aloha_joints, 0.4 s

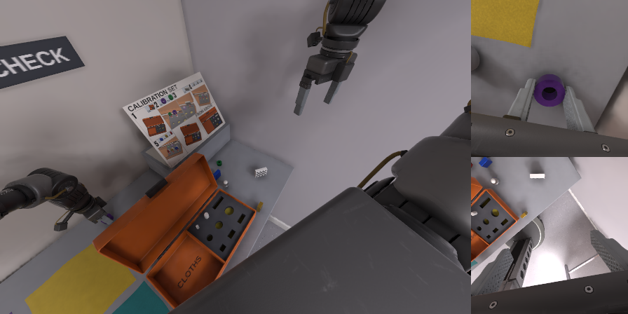R joints -3 137 18 122 -70 45 140, 359 -432 477, 0 0 -100, 0 -100 0, 110. L joints 83 22 -126 58 -53 14 -111, 620 315 24, 0 0 -100, 90 44 0, 39. Torso joints 860. Base. Head -30 48. Camera 119 -39 704, 58 -33 -74, -50 -87 0
[1.457, 0.385, -2.206, 1.005, -0.920, 0.248, -1.943, 0.35, -0.059, 2.389, 0.322, 2.125, -1.215, 0.781, 2.438, 1.00, 0.860, 0.000, 0.000, 0.000, -0.522, 0.837]

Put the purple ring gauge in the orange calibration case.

[1.616, 0.459, -2.169, 1.217, -1.033, 0.229, -1.899, 0.00, -0.059, 2.389, 0.322, 2.124, -1.215, 0.781, 2.437, 1.00, 0.860, 0.000, 0.000, 0.000, -0.522, 0.837]
